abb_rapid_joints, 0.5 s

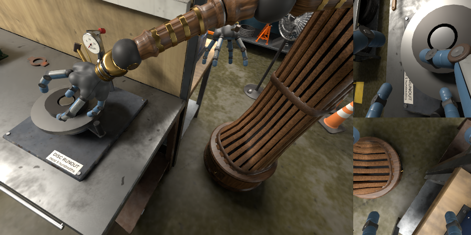R joints 91 71 -121 145 64 -61 114, 378 -179 1074, 10 49 -86, 57 -74 -35, 195, tips 0 -110 179, 109 0 179, 0 109 179, -109 0 179. L joints -30 81 116 31 -76 -21 53, 1086 -44 1112, 76 -20 -62, -23 -97 2, 77, tips 0 30 179, 67 0 179, 0 -67 179, -92 1 184. Torso joints 538. Camera 917 459 1559, -28 -57 -77, -94 34 9
T_ROB_R: MoveAbsJ [90.5,70.7,-121.2,145.1,63.8,-60.9,114.0], vmax, fine, tool0;
T_ROB_R: g_MoveTo 195.4;
T_ROB_R: Set_thumb [0.0,-109.6,178.9];
T_ROB_R: Set_index [109.4,0.0,179.0];
T_ROB_R: Set_middle [0.0,109.4,179.0];
T_ROB_R: Set_ring [-109.4,0.0,179.0];
T_ROB_L: MoveAbsJ [-29.7,80.8,116.1,30.6,-76.5,-21.2,52.8], vmax, fine, tool0;
T_ROB_L: g_MoveTo 77.4;
T_ROB_L: Set_thumb [0.0,29.7,179.0];
T_ROB_L: Set_index [67.3,0.0,179.1];
T_ROB_L: Set_middle [0.0,-67.2,179.1];
T_ROB_L: Set_ring [-91.9,1.0,183.7];
Set_torso [537.9];

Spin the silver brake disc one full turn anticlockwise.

T_ROB_R: MoveAbsJ [90.7,70.5,-121.7,145.1,63.3,-60.8,114.0], vmax, fine, tool0;
T_ROB_L: MoveAbsJ [-31.8,84.4,119.6,36.4,-72.2,-21.6,44.8], vmax, fine, tool0;
T_ROB_L: g_MoveTo 77.5;
T_ROB_L: Set_thumb [0.0,29.6,179.0];
T_ROB_L: Set_index [67.3,0.0,179.0];
T_ROB_L: Set_middle [0.0,-67.3,179.0];
T_ROB_L: Set_ring [-111.1,0.2,178.7];
Set_torso [540.7];
